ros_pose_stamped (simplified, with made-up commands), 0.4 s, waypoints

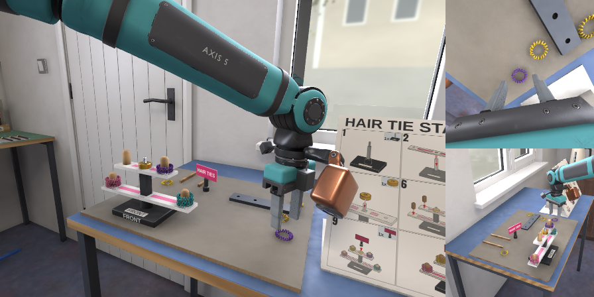R 580 -504 812, 0 0 -100, 87 -50 0, 52. Camera 124 -531 1059, 91 35 -23, 36 -93 3
pose: {position: {x: 0.5804, y: -0.5039, z: 0.8117}, orientation: {x: 0.865, y: 0.501, z: -0.001, w: 0.001}}
gripper: {position: 0.0525}

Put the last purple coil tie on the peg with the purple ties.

pose: {position: {x: 0.5798, y: -0.5041, z: 0.7817}, orientation: {x: 0.865, y: 0.501, z: -0.001, w: 0.001}}
